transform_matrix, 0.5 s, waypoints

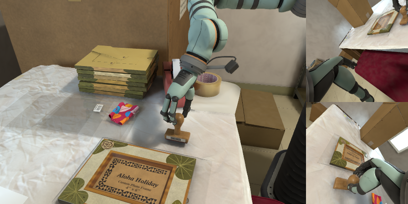R 586 -391 80, 0 0 -100, 98 -21 0, 26, tips 13 20 104, 17 58 105, 4 59 105. L 464 -60 126, 0 0 -100, -100 0 0, 81, tips 13 10 103, 18 -89 104, 3 -89 105. Camera 996 -151 418, -67 -52 -53, -61 80 -2
right matrix: 0.210 0.978 0.001 0.586 0.978 -0.210 0.000 -0.391 0.001 0.001 -1.000 0.080; gripper: 0.026; thumb: 0.013 0.020 0.104; index: 0.017 0.058 0.105; middle: 0.004 0.059 0.105
left matrix: 0.001 -1.000 -0.002 0.464 -1.000 -0.001 -0.002 -0.060 0.002 0.002 -1.000 0.126; gripper: 0.081; thumb: 0.013 0.010 0.103; index: 0.018 -0.089 0.104; middle: 0.003 -0.089 0.105

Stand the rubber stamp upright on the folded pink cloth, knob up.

right matrix: 0.210 0.978 0.000 0.586 0.978 -0.210 -0.001 -0.391 -0.001 0.000 -1.000 0.106; gripper: 0.008; thumb: 0.014 0.036 0.100; index: 0.017 0.047 0.103; middle: 0.003 0.054 0.103
left matrix: 0.000 -1.000 0.000 0.464 -1.000 0.000 0.001 -0.060 -0.001 0.000 -1.000 0.126
